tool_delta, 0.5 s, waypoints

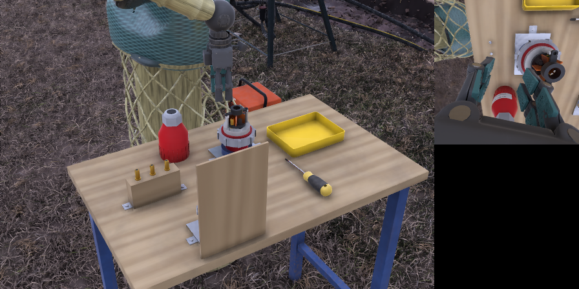R -2 734 1425, 1 100 1, 20 0 -98, 52. Base. Camera 913, -1 54 84, 100 2 0

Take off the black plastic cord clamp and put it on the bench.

R531579484500500466500 B500500500
